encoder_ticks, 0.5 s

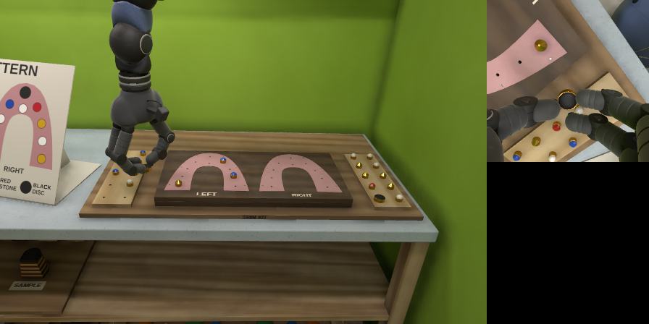R joints 83 14 -119 103 -61 -14 16, 612 31 75, 1 0 -100, -94 33 -1, 11, tips 0 -20 159, 15 18 160, -15 8 160. Torso joints 939. Base. Camera 10 -442 484, 82 33 -47, 39 -92 4
2994,2212,694,3220,1352,1891,2232,11,0,-20,159,15,18,160,-15,8,160,939,0,0,2048

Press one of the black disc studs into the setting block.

3014,2236,685,3097,1381,1970,2076,7,0,-17,159,15,15,159,-15,8,160,940,0,0,2048
